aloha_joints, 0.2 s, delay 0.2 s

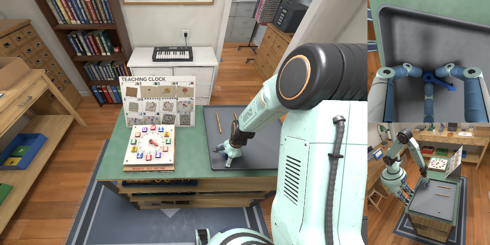R joints 3 33 124 2 18 15, 388 -21 3, 0 0 -100, 94 -34 0, 30, tips 0 -23 133, 20 11 132, -20 12 132. Torso joints 304. Base. Head 0 50. Camera 47 210 702, 64 0 -77, 0 -100 0
[0.053, 0.571, 2.160, 0.029, 0.312, 0.262, 0.21, 0.000, -0.023, 0.133, 0.020, 0.011, 0.132, -0.020, 0.012, 0.132, 0.304, 0.000, 0.000, 0.000, 0.000, 0.873]

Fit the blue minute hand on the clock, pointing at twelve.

[0.053, 0.573, 2.160, 0.028, 0.310, 0.262, 0.14, 0.000, -0.018, 0.133, 0.015, 0.008, 0.132, -0.015, 0.009, 0.132, 0.304, 0.000, 0.000, 0.000, 0.002, 0.873]
